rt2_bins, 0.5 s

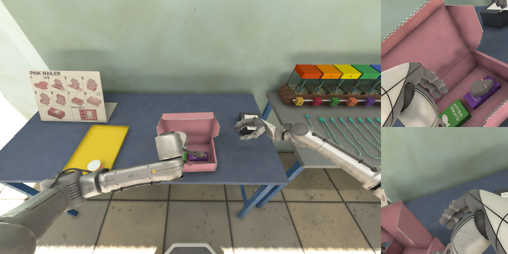R 609 -228 166, -10 90 -42, 100 9 -4, 48, tips 13 19 134, 25 83 135, 7 83 135, -11 84 131. L 527 35 125, 1 0 -100, -99 11 -1, 69, tips 12 -8 134, 25 -93 136, 6 -93 135, -11 -94 131. Base. Head 0 48. Camera 134 -2 728, 67 0 -74, 0 -100 0

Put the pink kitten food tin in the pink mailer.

0 128 128 128 128 128 128 137 128 128 128 128 128 128 128 128 128 128 128 128 113 215 130 127 128 135 82 128 128 128 128 128 128 128 128 128 128 128 128 128 128 128 128 128
